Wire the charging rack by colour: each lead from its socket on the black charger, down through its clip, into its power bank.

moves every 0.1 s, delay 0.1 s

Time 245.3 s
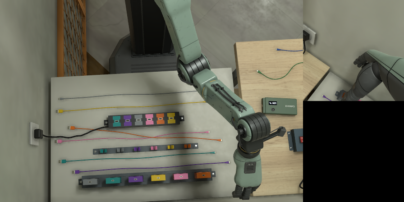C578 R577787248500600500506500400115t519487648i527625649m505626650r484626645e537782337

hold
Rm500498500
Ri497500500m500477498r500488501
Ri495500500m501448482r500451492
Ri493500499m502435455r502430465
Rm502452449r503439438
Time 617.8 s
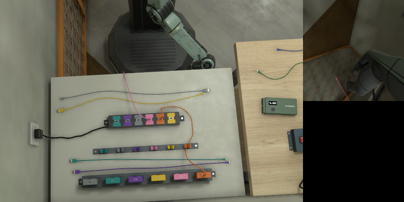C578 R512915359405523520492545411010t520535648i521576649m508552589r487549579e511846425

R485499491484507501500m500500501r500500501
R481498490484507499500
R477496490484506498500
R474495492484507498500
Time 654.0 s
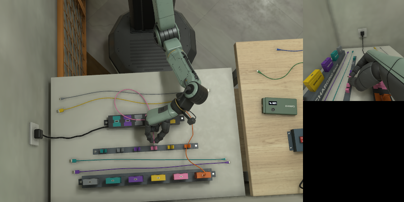C578 R504840273488572431401494511000t521547647i522566649m508554576r486551567e517836389

R502517477
R501510486
R501505493
R501502498500500499500
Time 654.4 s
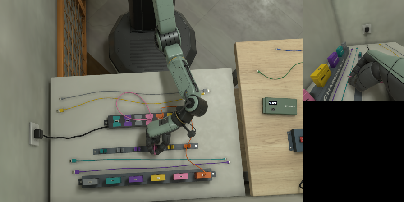C578 R504844268488572431401494511000t521547647i522566649m508554576r486551567e518834385

R500501500
hold
hold
Rt501510497r499499503
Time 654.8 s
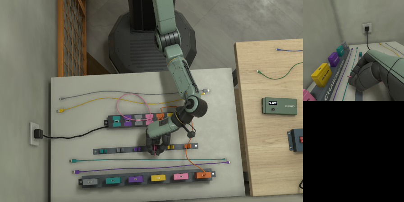C578 R504844268488572431401495511000t521547647i522566649m508554576r486551567e518834385

hold
hold
Rr499499503
hold
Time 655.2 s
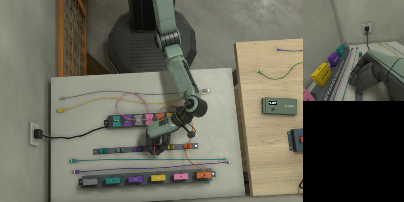C578 R504844268489572431401495511000t520547647i522566649m508554576r485550572e518834385

Rr499500503
Rt502510497r499500503
Rr499500503
Rr500500503
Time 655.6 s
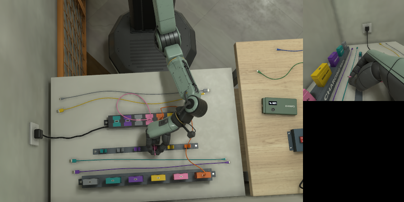C578 R504844268489572431401495511000t520547648i522566649m508554576r484550575e518834385

Rr500500503
Rr500500503
Rr500500503
Rr501498499
Rr501500503
hold
Rr500500503
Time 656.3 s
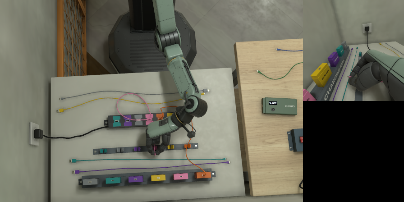C578 R504844268489572431401495511000t520547648i522566649m508554576r485549579e518834385

Rr499500503
Rr499500503
Rr499501503
Rr500501503
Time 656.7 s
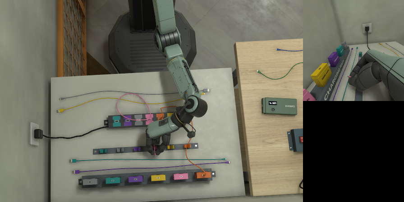C578 R504844268489572431401495511000t520547648i522566649m508554576r484549584e518834385

Rt503510497r501501503
Ri501491497r501501503
Rr500501503
Rr500501504
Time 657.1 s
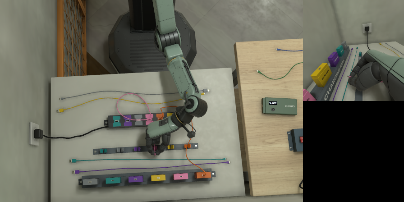C578 R504844268489572431401495511000t521547648i522566649m508554576r485550587e518834385

hold
Rr501497500
Rt502509497r501500502
Rr500501504
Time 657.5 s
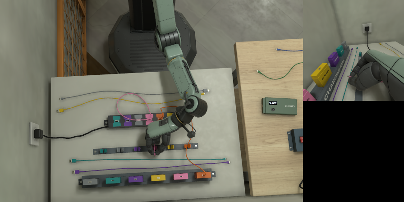C578 R504844268489572431401495511000t521547648i522566649m508554576r486550591e518834385

Rr500501504
Rr499501504
Rr500502504
hold
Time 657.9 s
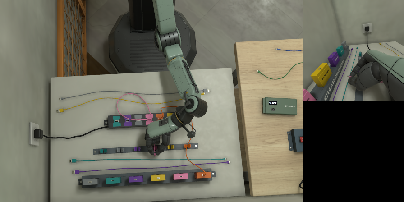C578 R504844268489572431401495511000t521547648i522566649m508554576r485551595e518834385

Rr500502504
Rr500502504
hold
hold
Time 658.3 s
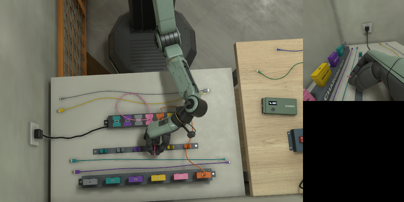C578 R504844268489572431401495511000t521547648i522566649m508554576r485554600e518834385

Rr501497500
hold
hold
Rr500498501
hold
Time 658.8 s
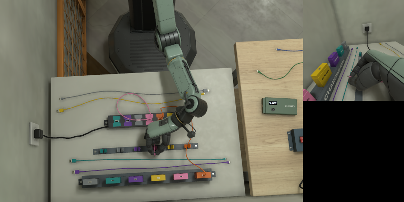C578 R504844268489572431401495511000t521547648i522566649m508554576r486549603e518834385

hold
Rr500499502
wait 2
R500504499499499500500
R499508499498498500500
R498511499498497500500
R498511499498497500500
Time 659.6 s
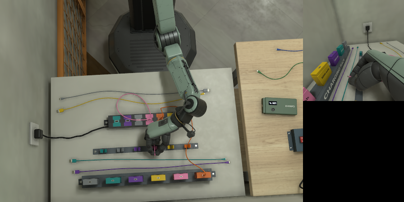C578 R504846267490571430401495509000t521547648i522566649m508554576r486549603e517835387

R499509499
R499507498
R499505498499500500500
R500505498
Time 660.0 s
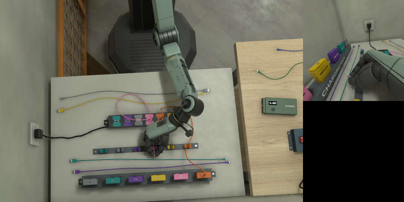C578 R504850266491570429400495507000t521547648i522566649m508554576r486549603e516836388

R501504498
R501502498
R501502499
R501502499
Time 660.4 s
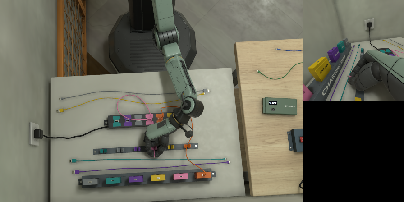C578 R504852266491569428400495507000t521547648i522566649m508554576r486549603e516836388

hold
hold
hold
R501500500501500500500
R502500499502499500500
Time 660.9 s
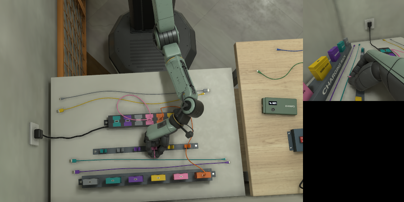C578 R504852266491570429400495507000t521547648i522566649m508554576r486549603e516836388

R502500499503499500500
R502500499503499500500
R503500499504498500500
R503499498506497500500
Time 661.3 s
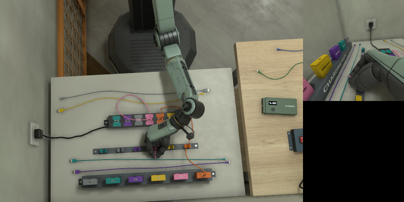C578 R506852265493574433400494504000t521547648i522566649m508554576r486549603e517835386

R502498498508497500500
R502498498509497500500
R502499498508497500500
R502499498506498500500
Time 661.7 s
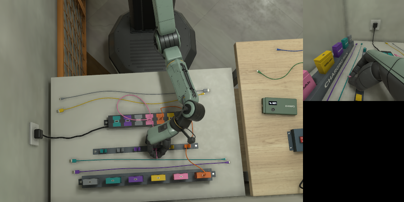C578 R507852265496581442400494499000t520547648i522566649m508554576r486549603e517833382

R501499499503499500500
hold
hold
R502499497501498500500
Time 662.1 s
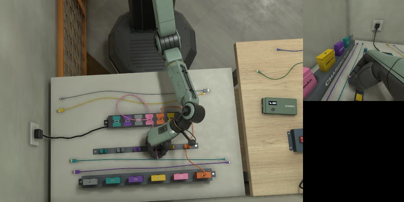C578 R507852265496583444400494498000t520547648i522566649m508554576r486549603e517832381

R504499493502497500500
R507498489501496500500r500500502
R509497485501494500500
R513494480501493500500r500499501
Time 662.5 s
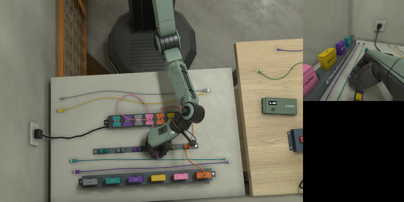C578 R508852264499585447400494492000t520547648i522566649m508554576r486551604e517831380

R516490475500493500500r500497500
R520483473499494499500r500498500
R518487483501496500500r500497500
R513475498499498500500
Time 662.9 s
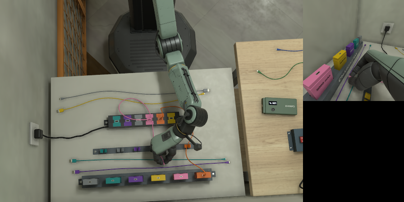C578 R515847256504585447401494484000t520547648i522566649m508554576r486549604e520828375

R509463508498499501500
R509462507502496507500
R511467501508492515500
R513468498512489520500
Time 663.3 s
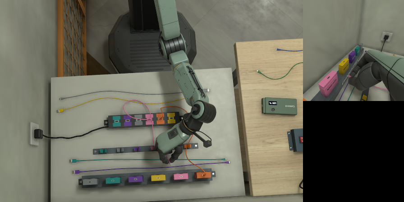C578 R520829259495588452405481475000t520547648i522566649m508554576r486548604e524824372

R512468500514487522500
R511466501514487523500
R512467500514487523500
R512468497515488523500
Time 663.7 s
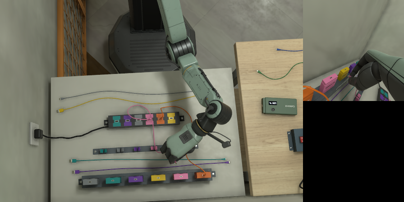C578 R523816259475591467421461453000t520547648i522566649m508554576r486548604e531817366

R511469494515488523500
R509469492515488523500
R509472490515488523500
R511479486515487523500
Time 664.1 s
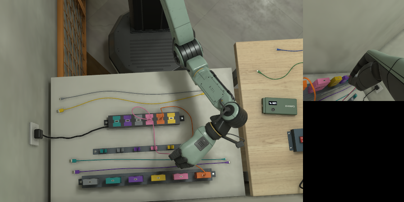C578 R527802256448583481447451430000t521547648i522566649m508554576r486548604e537809360

R512489482515486522500
R512501480515486521500
R511513480516486521500
R509524482517487521500
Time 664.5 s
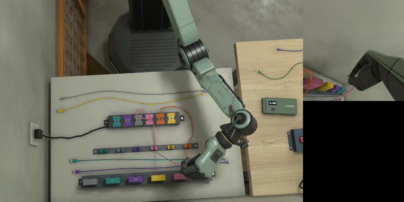C578 R531801248425565487480459411000t521547648i522566649m508554576r486548604e541803357

R506530485517487520500
R503534490517488520500
R500536495516489519500
R498534498511492513500
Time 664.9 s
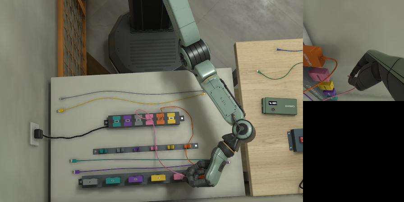C578 R532816243410540487508485401000t521547648i522566649m508554576r486548604e541803357

R498530499505496506500
R499525500501498502500
R500520500
R500512500
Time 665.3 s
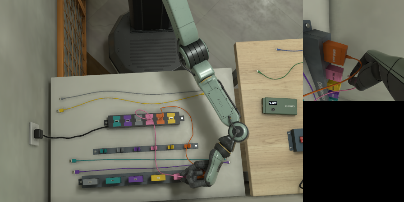C578 R531826243408537485511487401000t521547648i522566649m508554576r486548604e540805359

R500503500
hold
hold
hold
